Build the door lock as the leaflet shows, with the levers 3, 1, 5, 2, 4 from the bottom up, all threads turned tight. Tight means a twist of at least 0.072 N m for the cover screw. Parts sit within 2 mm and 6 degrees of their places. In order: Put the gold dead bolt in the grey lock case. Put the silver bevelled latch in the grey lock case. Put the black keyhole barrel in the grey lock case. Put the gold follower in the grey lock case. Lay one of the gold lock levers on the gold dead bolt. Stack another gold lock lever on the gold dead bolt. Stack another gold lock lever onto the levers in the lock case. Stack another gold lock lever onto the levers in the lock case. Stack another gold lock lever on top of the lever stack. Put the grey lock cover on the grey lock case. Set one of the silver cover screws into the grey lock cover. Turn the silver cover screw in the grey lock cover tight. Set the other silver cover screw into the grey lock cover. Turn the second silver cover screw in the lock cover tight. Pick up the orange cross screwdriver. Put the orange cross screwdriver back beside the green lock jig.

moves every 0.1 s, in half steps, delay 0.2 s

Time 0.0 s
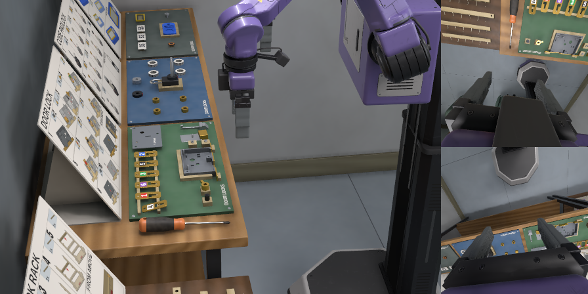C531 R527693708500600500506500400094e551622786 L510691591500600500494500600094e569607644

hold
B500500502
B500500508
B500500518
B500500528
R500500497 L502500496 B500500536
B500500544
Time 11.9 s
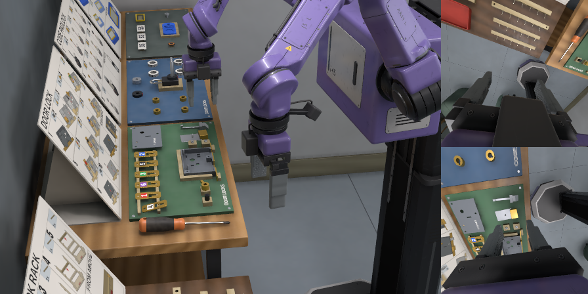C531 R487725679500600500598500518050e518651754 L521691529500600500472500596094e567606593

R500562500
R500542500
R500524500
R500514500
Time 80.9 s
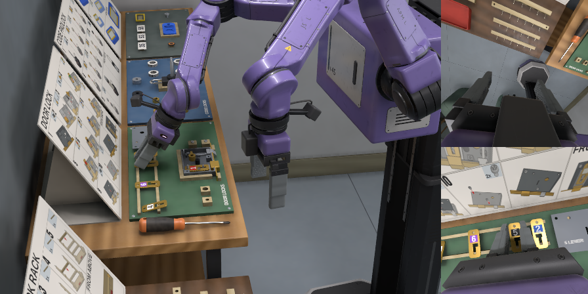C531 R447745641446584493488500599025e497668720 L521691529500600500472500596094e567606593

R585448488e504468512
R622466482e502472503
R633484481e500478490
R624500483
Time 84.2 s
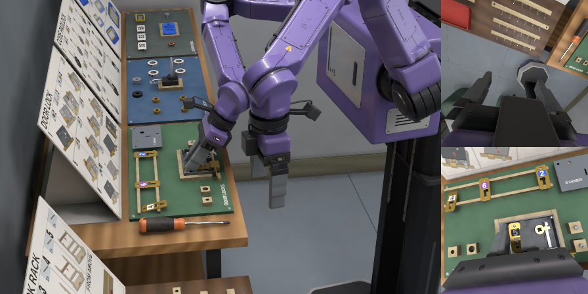C531 R479744636446584493488500599025e497666716 L521691529500600500472500596094e568607593

hold
hold
hold
hold
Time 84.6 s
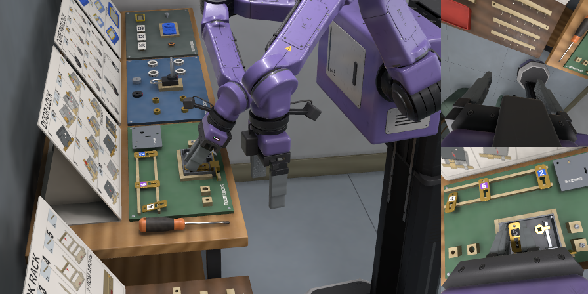C531 R479744636446584493488501599025e497666716 L521691529500600500472500596094e568607593

hold
hold
R498482501
R494462505e504482515
R467448516e507478535
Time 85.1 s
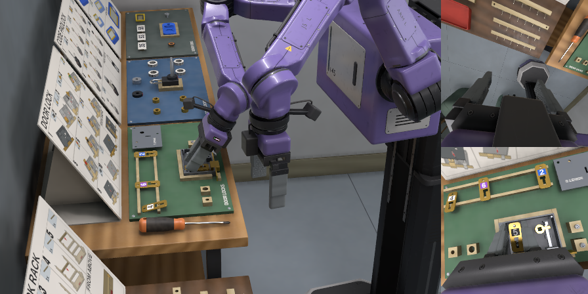C531 R479744636446584493488501599030e497666716 L521691529500600500472500596094e568607593

R437450533503500500500e511484545
R404464546e513492558
R388482556501500502525e514502553
R384496557500500500500e514510553
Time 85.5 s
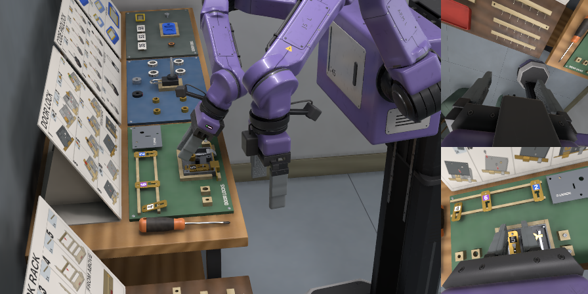C531 R473736639446584494488500599030e498663721 L522690529500600500472500596094e568607593

R390500554e511514540
R407506546
R427512537
R455518523
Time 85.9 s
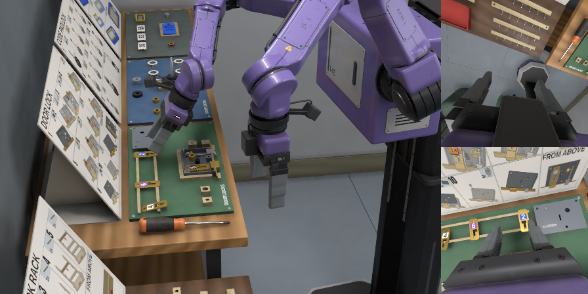C531 R453735649446584494488500599055e500664729 L521691529500600500472500596094e568606593

R479522512
hold
R502508499
hold
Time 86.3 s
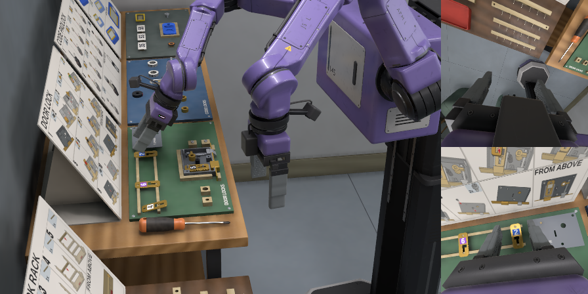C531 R445739653446584494488500599055e501665731 L521691529500600500472500596094e567606593

R502500499
hold
hold
R500500500
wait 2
R500506500500500500480
R497512500498500501500
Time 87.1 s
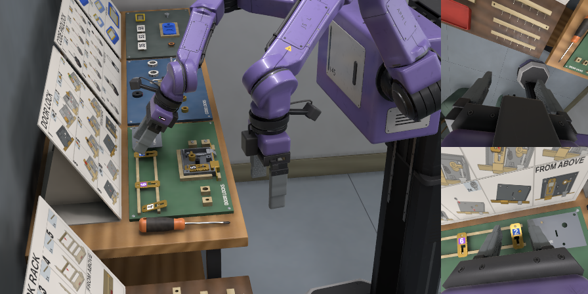C531 R446739653446584494488500599055e501666731 L521691529500600500472500596094e567606593

R497520500
R498522501
R500522500
R502520499
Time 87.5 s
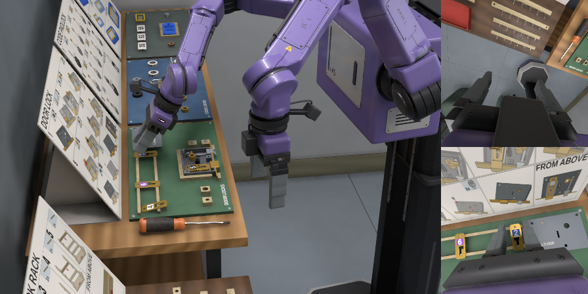C531 R445741653446584494488500599035e500667731 L521691529500600500472500596094e567606593

R502514499
hold
hold
hold
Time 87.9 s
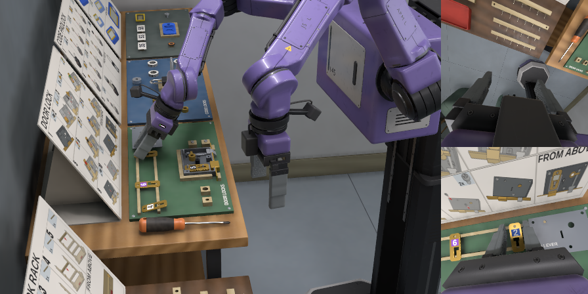C531 R445744652446584494488500599035e500668730 L521691529500600500472500596094e567606593

R500500500500500500465
hold
hold
hold
hold
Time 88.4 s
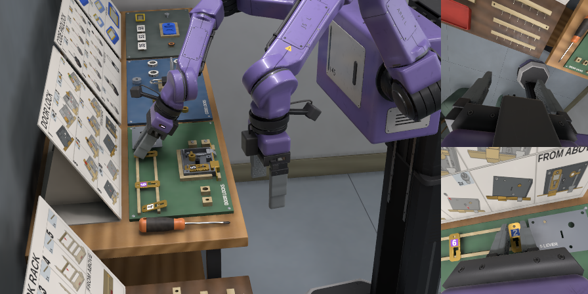C531 R445745653446584493488500599025e500668730 L521691529500600500472500596094e567606593

hold
R500480500
R506460498e503486508
R530444486e505476509
R562444471e502474499
R592458455e496476485
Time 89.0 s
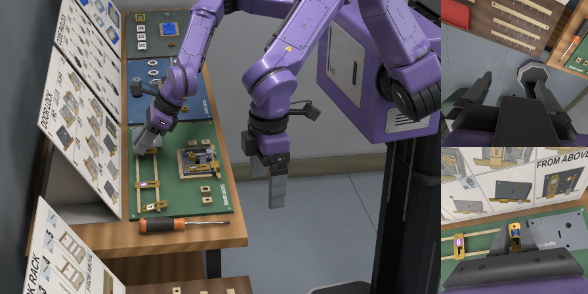C531 R446741652446584493488500599025e500667731 L521691529500600500472500596094e567606593

R610476446e491478469
R616494443e487488454
R611502447
R595504455502498499500
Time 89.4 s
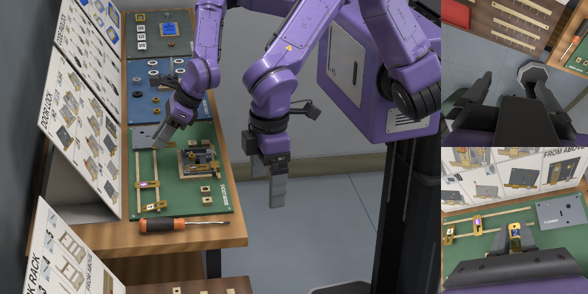C531 R461734645445583493488500599025e500663729 L521690529500600500472500596094e567606593

R577508465
R551514477
R528520488500500500500
R509518495
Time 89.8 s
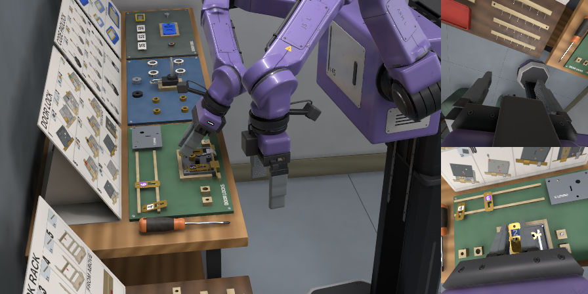C531 R477735637446584493487500599025e498661721 L521691529500600500472500596094e567606593

R502514499
hold
R500504500
R500502500
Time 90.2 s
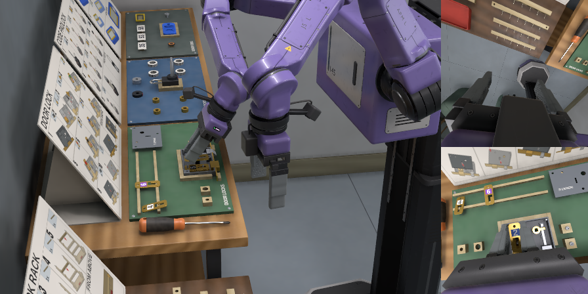C531 R479738636446584493488500599025e497661717 L521691529500600500472500596094e567606593

hold
hold
hold
hold
hold
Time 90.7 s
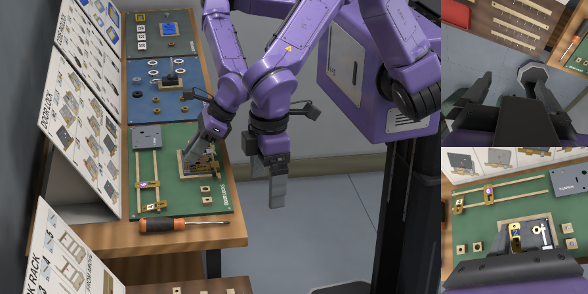C531 R479738636446584493488500599025e497662717 L521691529500600500472500596094e567606593

hold
R500502500
R502504499500502500500e499510498
R502508499
R502510499
R500514500
R500514500
R500514500
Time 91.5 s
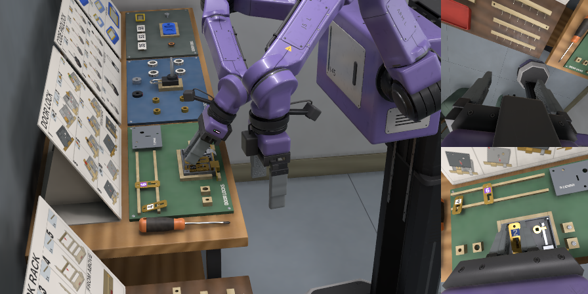C531 R479739636446584494489500599025e497663717 L521691529500600500472500596094e567607593

R500514500
R500514500
R500514500
R501512502
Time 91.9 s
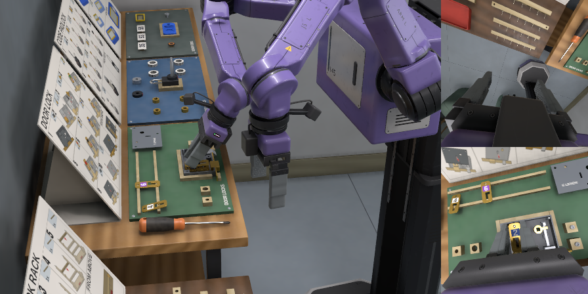C531 R479742636446584494488500599025e497664716 L521691529500600500472500596094e567607593

hold
hold
hold
R500502500
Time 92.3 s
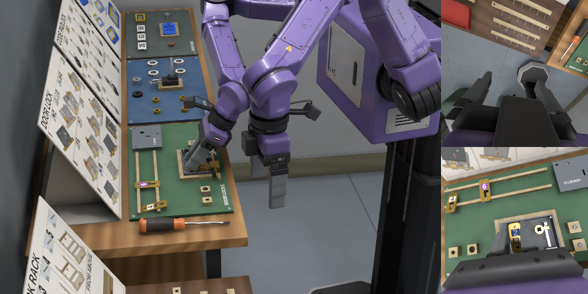C531 R479744636445584494488500599025e497665716 L521691529500600500472500596094e567606593

hold
R500502500500502500510
R500502500500502500505
hold
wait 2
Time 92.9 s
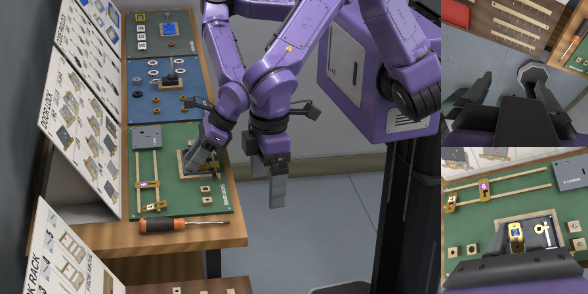C531 R479744636445584494489500599031e497665716 L521691529500600500472500596094e567607593

hold
R499474498
R494454489499500498500e502478503
R474444454499500493500e500480477
R454458416502500486500e495494440
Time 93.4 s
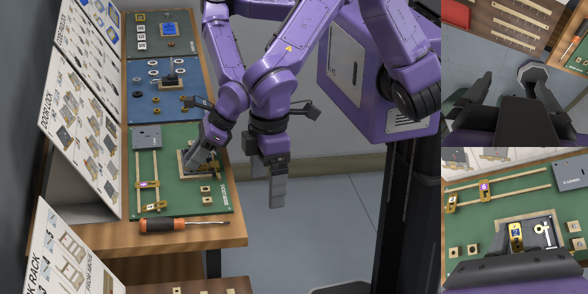C531 R479742636445584494489500599030e497665716 L521691529500600500472500596094e567607593

R437476382504500479500e494512400
R431492368503500475525
R430502364502500473500
R432504370501498476500
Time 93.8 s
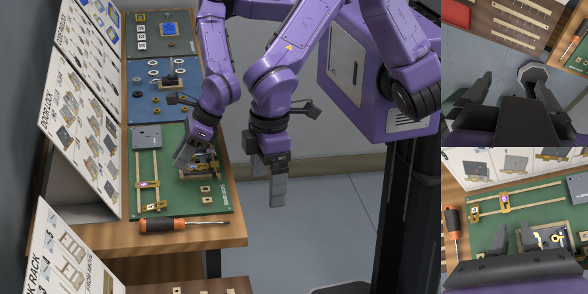C531 R471735622453588495489499599032e496663708 L521690529500600500472500596094e568606593

R439508385501498482500e530542371
R450512405499498486500e537542383
R469522438498500491500e531540424
R485526468
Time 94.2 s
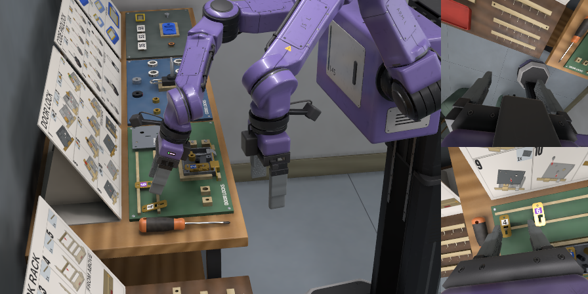C531 R460736601466594497489499599055e499668685 L521691529500600500472500596094e567606593

R497522492
hold
hold
hold
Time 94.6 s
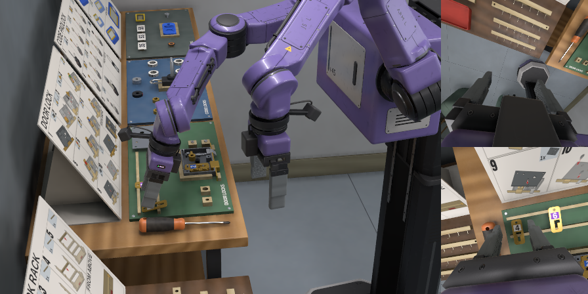C531 R457740595469595496489500599055e503674674 L521691529500600500472500596094e567606593

hold
hold
hold
R496502501501500502480
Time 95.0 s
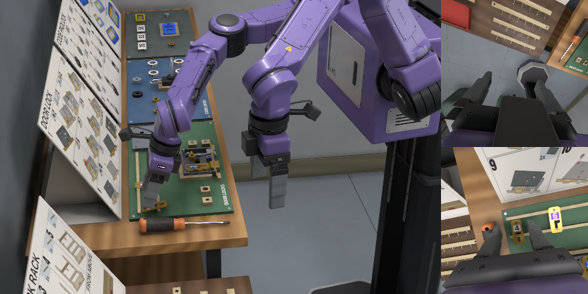C531 R457740595468595496489500599055e503674675 L521691529500600500472500596094e567606593

R494504502501498504500
R494508502
R494512502499498506500
R497516502
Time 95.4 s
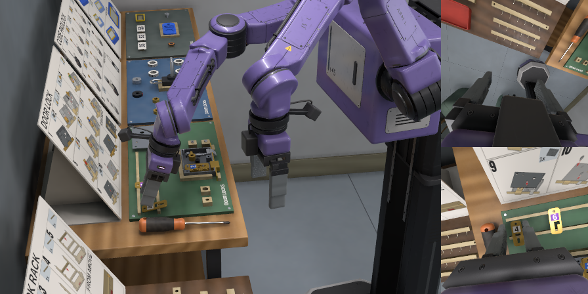C531 R456741595467594497489500599035e503674674 L521691529500600500472500596094e567606593

R498522501
R500522500
R500520500
R500514500
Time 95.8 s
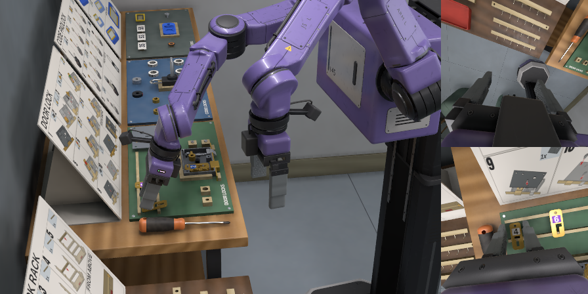C531 R455744595465594496488500599035e503675675 L521691529500600500472500596094e567606593

hold
hold
hold
R500500500500500500465
